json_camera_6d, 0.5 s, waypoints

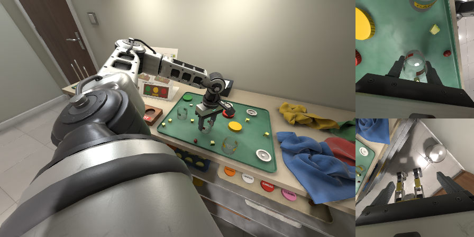R 367 140 32, 0 75 66, 46 59 -66, 110. L 131 32 574, 0 75 67, -89 31 -35, 52. Base. Head 63 42. Camera 441, 0 -75 -66
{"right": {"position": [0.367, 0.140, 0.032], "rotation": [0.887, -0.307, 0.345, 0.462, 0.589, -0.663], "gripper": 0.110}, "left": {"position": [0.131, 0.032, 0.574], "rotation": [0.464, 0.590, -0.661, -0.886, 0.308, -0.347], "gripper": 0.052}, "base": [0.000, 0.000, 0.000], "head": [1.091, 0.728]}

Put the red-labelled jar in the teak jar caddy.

{"right": {"position": [0.367, 0.140, 0.032], "rotation": [0.887, -0.307, 0.345, 0.462, 0.589, -0.663], "gripper": 0.110}, "left": {"position": [0.122, 0.002, 0.553], "rotation": [0.472, 0.587, -0.658, -0.882, 0.312, -0.353], "gripper": 0.044}, "base": [0.000, 0.000, 0.000], "head": [1.089, 0.727]}
